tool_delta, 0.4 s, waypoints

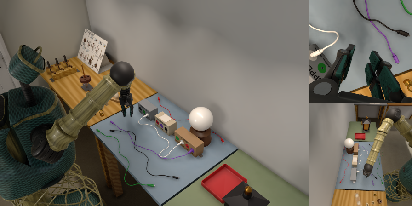R -249 1235 1522, 1 100 1, -100 1 9, 34. Camera 1335, -3 61 79, 100 6 0

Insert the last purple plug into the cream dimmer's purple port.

R502562505499500450500
